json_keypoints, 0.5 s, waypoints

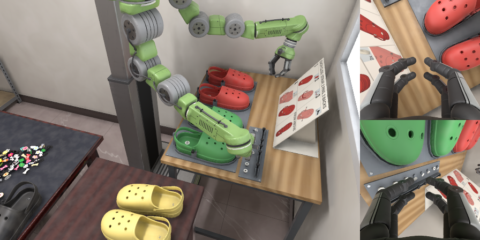R 514 -227 96, 10 67 -74, 1 74 67, 24, tips 18 -20 146, 18 20 147, -18 20 146, -18 -20 147. L 572 289 151, -21 -28 -94, -88 46 6, 16, tips 18 16 147, 18 -16 146, -18 -16 147, -18 16 147. Base. Camera 534 -1012 898, -28 70 -66, 94 34 -3
{"right": {"points": [501.5, -307.3, 184.2, 513.8, -243.2, 81.1, 514.2, -210.7, 110.8], "thumb": [18.4, -19.6, 146.4], "index": [18.4, 20.4, 146.9], "middle": [-18.4, 20.1, 146.4], "ring": [-18.4, -19.7, 146.8]}, "left": {"points": [596.9, 322.6, 263.1, 556.0, 297.2, 151.8, 587.4, 280.7, 149.6], "thumb": [18.4, 15.7, 146.8], "index": [18.4, -15.8, 146.4], "middle": [-18.4, -16.2, 146.6], "ring": [-18.4, 16.4, 146.7]}, "base": [0.0, 0.0, 0.000]}

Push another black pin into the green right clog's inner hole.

{"right": {"points": [508.4, -304.2, 163.2, 516.9, -219.9, 75.4, 541.8, -201.4, 106.6], "thumb": [18.4, -19.7, 146.3], "middle": [-18.4, 20.2, 146.4], "ring": [-18.4, -19.8, 146.8]}, "left": {"points": [595.9, 322.9, 263.5, 555.1, 297.5, 152.1, 586.4, 281.0, 150.0], "index": [18.4, -16.4, 146.9], "middle": [-18.4, -16.1, 146.7], "ring": [-18.4, 16.3, 146.7]}, "base": [0.2, -0.2, 0.000]}
